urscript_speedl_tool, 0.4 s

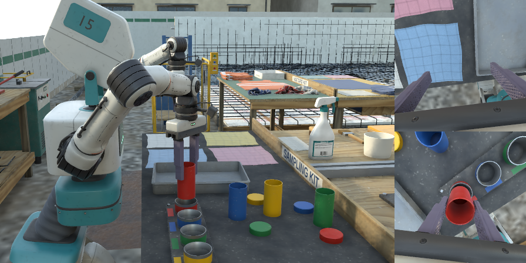R -31 424 1185, 0 100 0, -62 0 -79, 53. L -76 329 1621, 0 100 0, 12 0 -99, 128. Base. Camera 558, 0 24 97, 100 0 0

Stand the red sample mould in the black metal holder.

speedl(in_tool([0.002, 0.006, 0.018, 0.00, 0.00, 0.00]), a=5) # right
rq_move(156) # right
speedl(in_tool([0.000, 0.000, 0.000, 0.00, 0.00, 0.00]), a=5) # left
rq_move(0) # left
set_base([0.000, 0.000, 0.000])
